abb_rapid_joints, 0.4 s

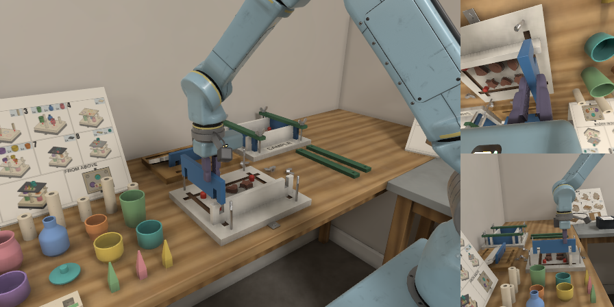R joints -28 31 -6 107 -8 49 6, 508 195 929, 0 0 -100, -1 100 0, 11. Torso joints 498. Camera -42 525 1251, 75 -53 -39, -58 -82 -1
MoveAbsJ [-28.2,31.3,-6.3,106.8,-8.1,48.9,5.9], vmax, fine, tool0;
g_MoveTo 10.9;
Set_torso [497.8];

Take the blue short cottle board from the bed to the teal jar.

MoveAbsJ [-33.2,36.2,-5.7,103.1,-7.3,47.6,11.6], vmax, fine, tool0;
g_MoveTo 0.0;
